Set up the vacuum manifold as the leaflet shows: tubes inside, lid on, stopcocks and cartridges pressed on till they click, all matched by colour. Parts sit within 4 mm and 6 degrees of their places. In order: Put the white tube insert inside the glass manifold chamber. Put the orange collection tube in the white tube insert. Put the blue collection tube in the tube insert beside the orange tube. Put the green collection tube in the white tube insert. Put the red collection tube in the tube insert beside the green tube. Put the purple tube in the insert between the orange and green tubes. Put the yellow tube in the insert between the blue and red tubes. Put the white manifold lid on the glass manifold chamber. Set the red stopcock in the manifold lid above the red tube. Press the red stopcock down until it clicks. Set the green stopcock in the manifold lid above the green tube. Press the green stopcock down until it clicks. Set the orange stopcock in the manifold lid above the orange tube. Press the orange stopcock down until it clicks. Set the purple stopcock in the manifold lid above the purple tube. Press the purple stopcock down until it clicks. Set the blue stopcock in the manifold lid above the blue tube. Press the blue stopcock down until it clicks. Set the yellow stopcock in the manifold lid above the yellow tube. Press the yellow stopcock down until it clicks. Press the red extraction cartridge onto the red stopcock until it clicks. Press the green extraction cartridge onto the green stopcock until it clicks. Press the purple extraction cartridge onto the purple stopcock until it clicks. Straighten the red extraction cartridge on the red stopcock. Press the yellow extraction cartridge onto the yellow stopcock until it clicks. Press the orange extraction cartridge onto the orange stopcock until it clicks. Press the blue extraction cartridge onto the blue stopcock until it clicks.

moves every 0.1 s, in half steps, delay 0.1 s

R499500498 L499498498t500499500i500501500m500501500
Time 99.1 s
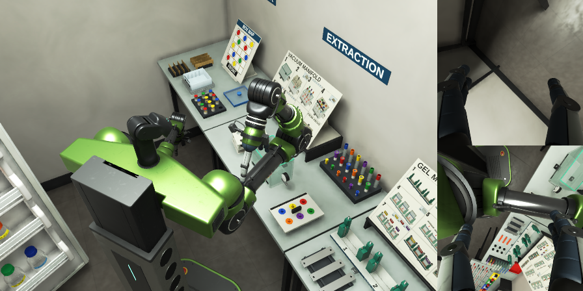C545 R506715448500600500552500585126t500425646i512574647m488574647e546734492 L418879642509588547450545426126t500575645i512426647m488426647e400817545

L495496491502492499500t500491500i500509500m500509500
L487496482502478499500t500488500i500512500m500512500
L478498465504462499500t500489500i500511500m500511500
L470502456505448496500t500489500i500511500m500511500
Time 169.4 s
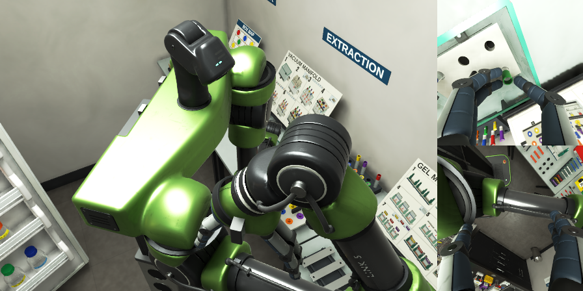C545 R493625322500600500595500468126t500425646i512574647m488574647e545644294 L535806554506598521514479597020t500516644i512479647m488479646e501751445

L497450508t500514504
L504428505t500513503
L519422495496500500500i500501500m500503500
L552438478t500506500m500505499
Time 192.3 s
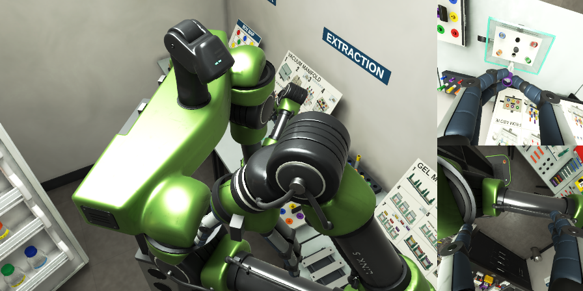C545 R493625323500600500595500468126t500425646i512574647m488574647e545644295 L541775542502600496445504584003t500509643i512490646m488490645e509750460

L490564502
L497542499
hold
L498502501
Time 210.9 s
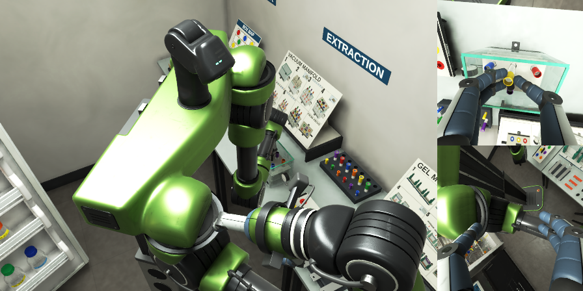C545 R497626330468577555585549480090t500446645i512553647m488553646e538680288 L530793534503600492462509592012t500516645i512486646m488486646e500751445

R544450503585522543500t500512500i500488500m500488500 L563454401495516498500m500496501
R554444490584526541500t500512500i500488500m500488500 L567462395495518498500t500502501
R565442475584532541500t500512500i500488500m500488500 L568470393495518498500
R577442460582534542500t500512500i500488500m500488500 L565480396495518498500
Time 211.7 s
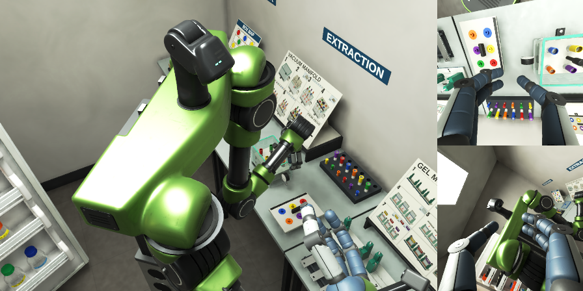C545 R522605319486473595549582530033t500475646i512525647m488525647e517718293 L551784502502599488480513597022t500520646i512481646m488482646e490750439

R600492396567542541500t500502500i500498500m500498500
R595508389564542540500t500516494i500487496m500487496 L499500503499500498500
R589524385560542539500t500494503i500502502m500502502
R585536385556542541500t500509497i500492498m500492498 L498500501
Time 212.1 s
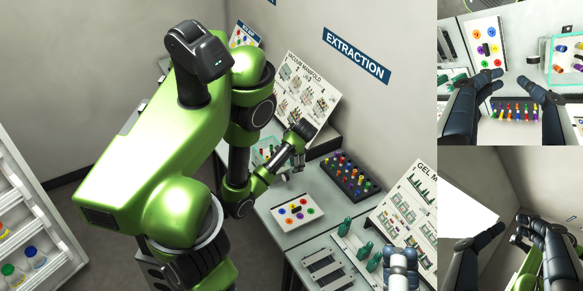C545 R542604299521437575540575552012t500487642i512516644m488516644e507728299 L552784501502599487480514597022t500520646i512481646m488482646e490750439

R578548383552540540500t500491504i500505503m500505503
R569558384549538539500
R562570387547536540500
R556578389547536540500
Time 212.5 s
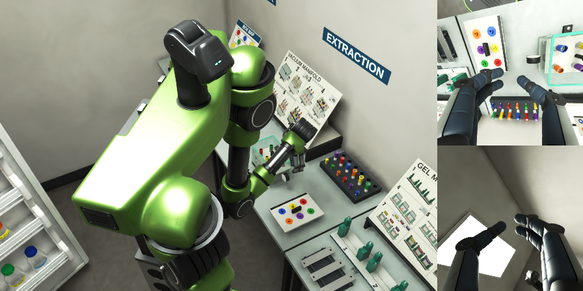C545 R557613276553427543537566566021t500481645i512518647m488518647e500735304 L552784501503599487480514597022t500520646i512481646m488482646e489750439

R547588392545536541500i500501500m500501500
R538594398543536539500
R527596408538532537500
R519594420534528534500
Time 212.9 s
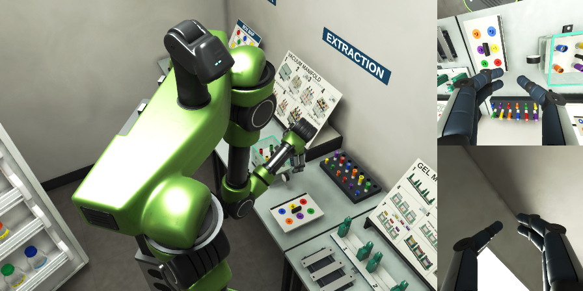C545 R566629256576436509537555575024t500479646i512520647m488520647e494740309 L552784501503599487480514597022t500520646i512481646m488482646e489750439

R513598427532526535500
R507610427536526538500
R500622427536526540500
R493632430537528542500
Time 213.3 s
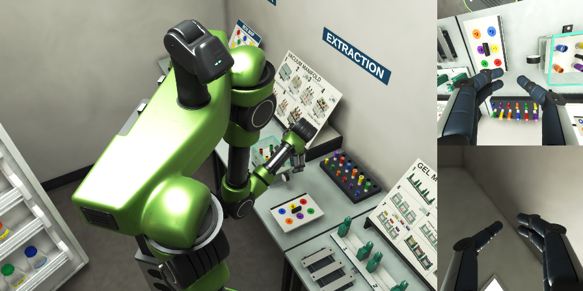C545 R569649241588455483539547579024t500479646i512520647m488520647e489743314 L552784501503599487480514597022t500520646i512481646m488482646e489750439

R485636437537526542500
R478638446537526542500
R470640454538526543500
R462640463538524543500
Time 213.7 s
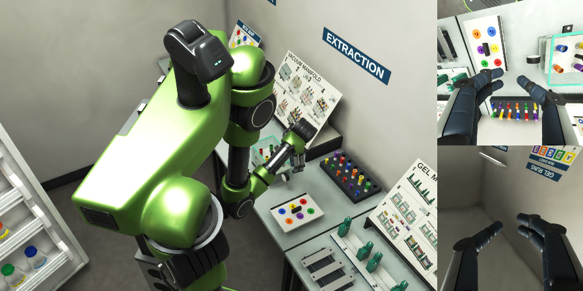C545 R567675229591485462541538583024t500479646i512520647m488520647e484746319 L552784501503599487480514597022t500520646i512481646m488482646e489750439

R453640473538524543500
R448640481540522543500
R441638490540520543500
R434638501540520543500
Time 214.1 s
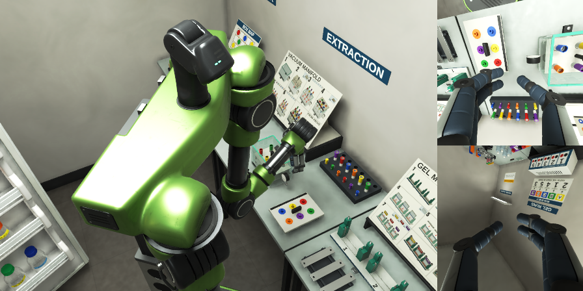C545 R559702223584520450544529585024t500479646i512520647m488520647e480748324 L552784501503599487480514597022t500520646i512481646m488482646e489750439

R430634512540518543500
R423630523540518543500
R418624531542516544500
R415620541542514544500
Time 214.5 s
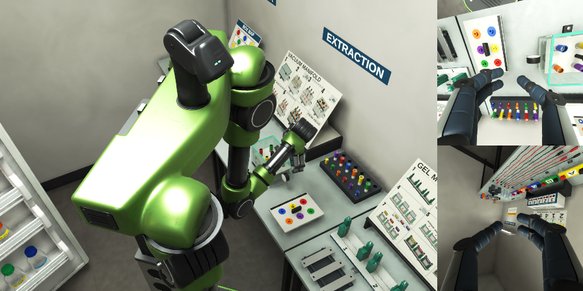C545 R545727226568553450547520586024t500479646i512520647m488520647e476749329 L552784501503599487480514597022t500520646i512481646m488482646e489750439

R412614550544514543500
R410606562543514541500
R405598572545512541500
R405590581547510540500
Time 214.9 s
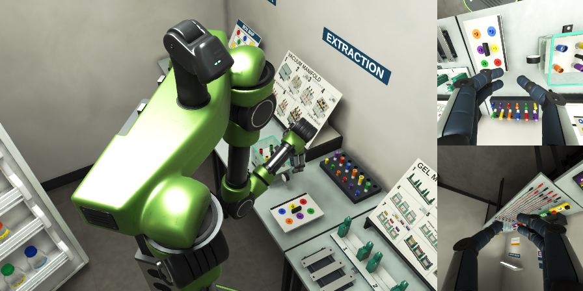C545 R529749235547580463551509585024t500479646i512520647m488520647e472750334 L552784501503599487480514597022t500520646i512481646m488482646e489750439

R404582590548510537500
R406572596548510537500
R409566599548508535500
R415558598546506532500
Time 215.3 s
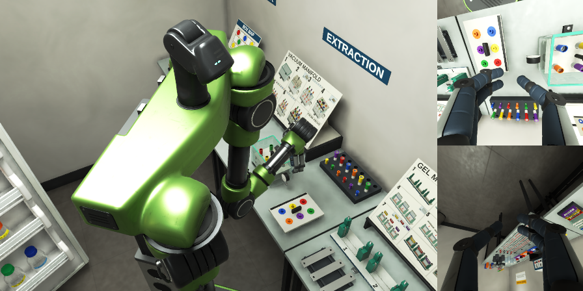C545 R511764252525596487556497583024t500479646i512520647m488520647e469751340 L552784501503599487480514597022t500520646i512481646m488482646e489750439

R428552587540506526500
R448546565529504519500
R468538540518502513500
hold
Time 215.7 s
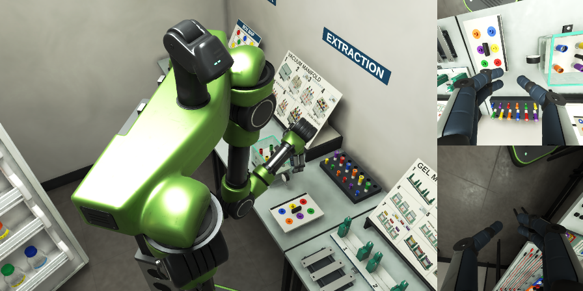C545 R499774267510599509559487579024t500479646i512520647m488520647e466751345 L552784501503599487480514597022t500520646i512481646m488482646e489750439

hold
hold
hold
R498500501 B500501502
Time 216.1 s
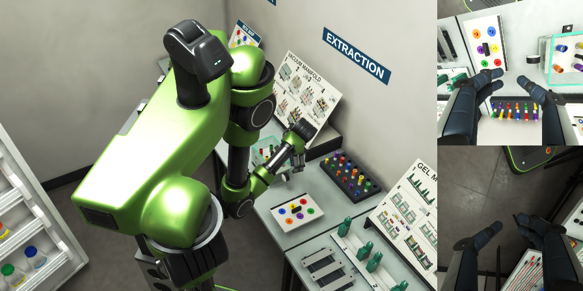C545 R498775268508599511560486579024t500479646i512520647m488520647e466751346 L552784501503599487480514597022t500520646i512481646m488482646e489750439

B499506507
B497513516
B495520526
B493527535
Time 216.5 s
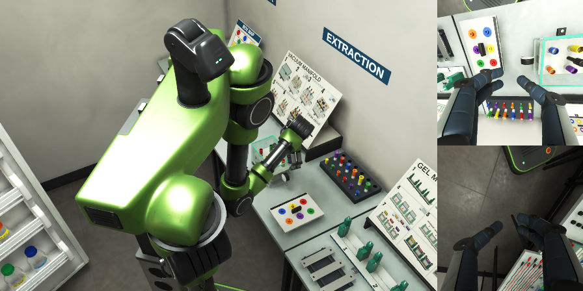C545 R505776274508599512556486582024t500479646i512520647m488520647e469751351 L548784509503599487476513596022t500520646i512481646m488482646e488750445

B492533543
B490539550
B488544557
B487548563
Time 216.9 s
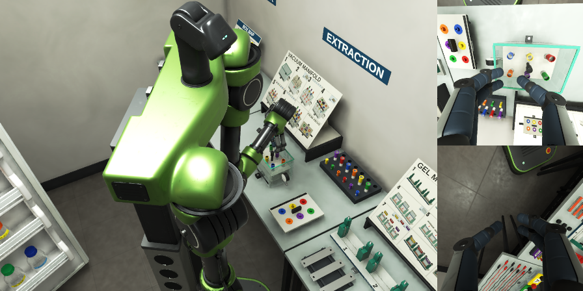C545 R525776300506599513543486589024t500479646i512520647m488520647e477751369 L532784538505599488462513591022t500520646i512481646m488482646e483750465

B486552569
B484555573
B483558576
B483560579
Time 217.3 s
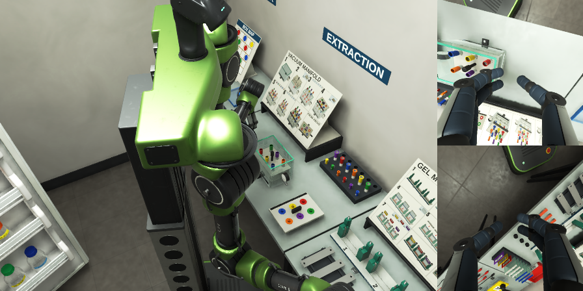C545 R546776340503599514522486596024t500479646i512520647m488520647e485751398 L501784574508599489443514581022t500520646i512481646m488482646e469750492

B483561580
B482561580
B482560579
B483558578
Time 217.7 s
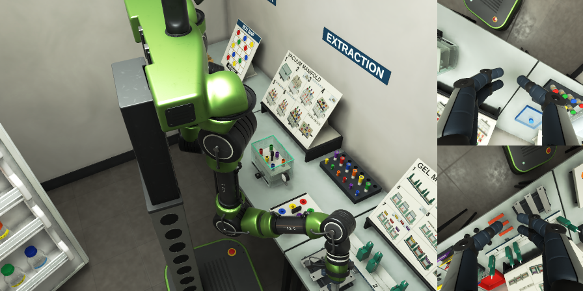C545 R559775391499599514498486599024t500479646i512520647m488520647e485751431 L457784606510599491425514564022t500520646i512481646m488482646e447750519

B484556575
B485553570
B486550565
B488545560
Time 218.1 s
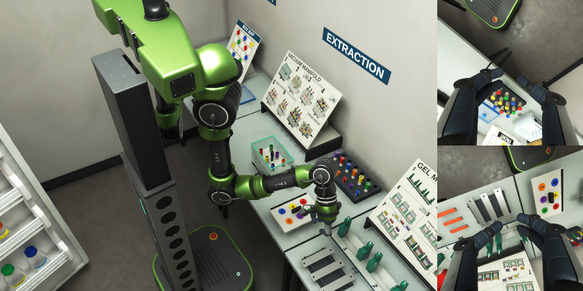C545 R559775436497599513477487596024t500479646i512520647m488520647e479751459 L413784625512599493412514546022t500520646i512481646m488482646e422750537

B490540553
B491535545
B493529537
B495522529
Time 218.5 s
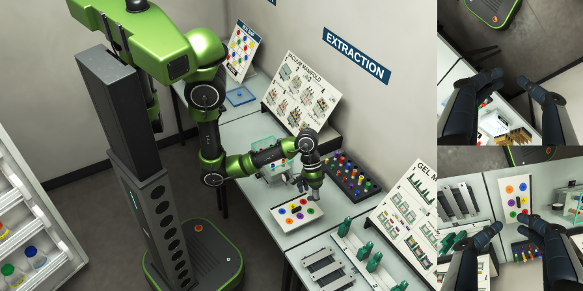C545 R554775466495599512463487592024t500479646i512520647m488520647e472751477 L383784631513599495407514533022t500520646i512481646m488482646e404750545

B496515521
B498508511
hold
hold
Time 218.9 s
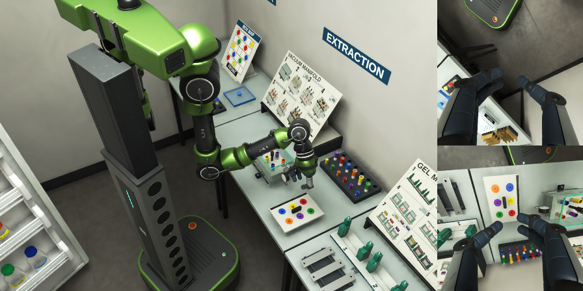C545 R552775473494599512459487590024t500479646i512520647m488520647e469751481 L374784632513599496405514529022t500520646i512481646m488482646e399750547

hold
hold
hold
hold
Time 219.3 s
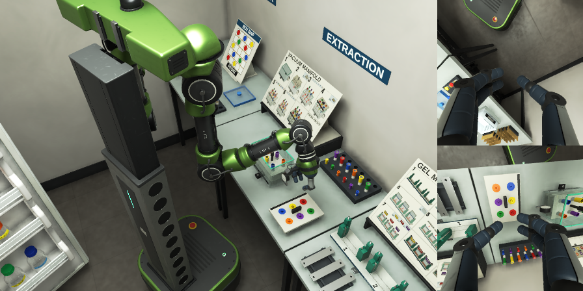C545 R553776473494599512460486590024t500479646i512520647m488520647e469751481 L375784632513599496405514530022t500520646i512481646m488482646e399750547

R496524500t500502499i500498499m500498499
R497554497500502500500t500507497i500494498m500494498
R496588495t500503499i500497499m500497499
R493608494500502500500t500508498i500494499m500494499
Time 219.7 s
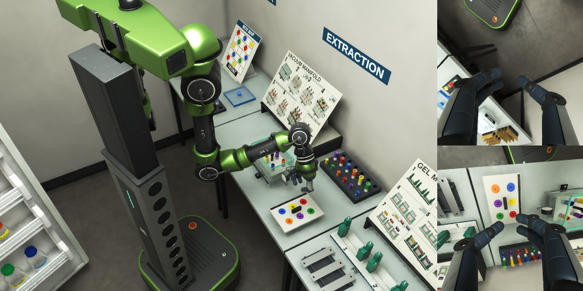C545 R553784473494599512460486591016t500483644i512516645m488516645e466751481 L375784632513599496405514530022t500520646i512481646m488482646e399750547

R491620493499504498500t500497502i500502501m500502501
R489618493i500503501m500503501
R489600493
R490576495
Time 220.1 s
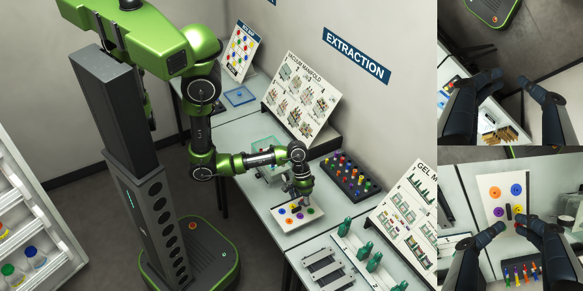C545 R551805472495599512462487591019t500481645i512517646m488517646e461751481 L375784632513599496405514530022t500520646i512481646m488482646e399750547

R492544497
R495518498500502500500
hold
hold
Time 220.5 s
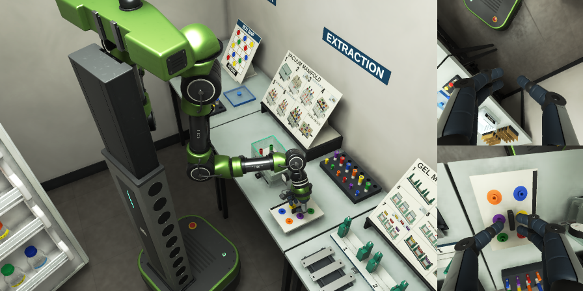C545 R550810471495599512462487592021t500480646i512518646m488518646e460750481 L375784632513599496405514530022t500520646i512481646m488482646e399750547

hold
R500498500
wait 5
R499498498
hold
hold
R505500509502498499500
R511502517502496499500
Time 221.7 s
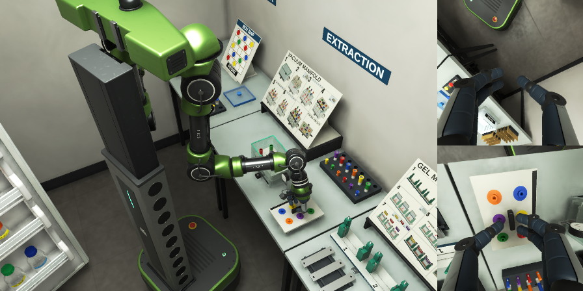C545 R550810471495599512463487592021t500480646i512518646m488518646e461751481 L375784632513599496405514530022t500520646i512481646m488482646e399750547

R510502515
hold
hold
hold
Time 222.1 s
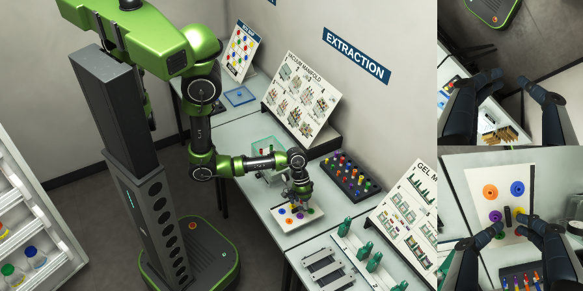C545 R552810474495599513461486591021t500480646i512518646m488518646e462751481 L375784632513599496405514530022t500520646i512481646m488482646e399750547

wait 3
R498514501
R499530503
R497540503501502502500
R498538501
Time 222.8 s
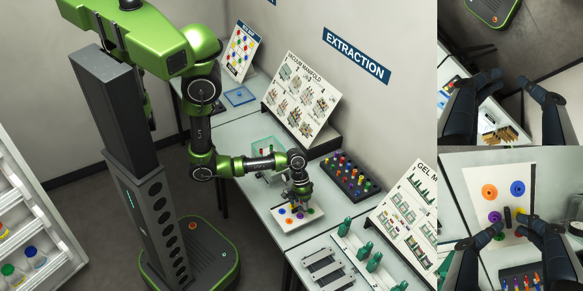C545 R552814474494599513461486591021t500480646i512518646m488518646e462751481 L375784632513599496405514530022t500520646i512481646m488482646e399750547

R497524499
hold
hold
Rt500503500i500497500m500497500
